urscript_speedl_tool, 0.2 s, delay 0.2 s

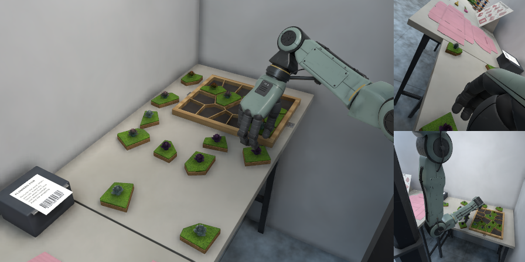R 179 597 784, 0 100 1, -74 1 -67, 40, tips 20 27 149, 31 86 150, 8 85 150, -13 49 79. Base. Camera 671, 1 59 80, 100 -2 0

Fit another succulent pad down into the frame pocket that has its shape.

speedl(in_tool([0.000, 0.000, 0.050, 0.00, 0.00, 0.00]), a=5)
rq_move(167)
set_thumb([0.000, 0.000, 0.000])
set_index([0.000, 0.000, 0.000])
set_middle([0.000, 0.000, 0.000])
set_ring([0.000, 0.000, 0.000])
set_base([0.000, 0.000, 0.00])
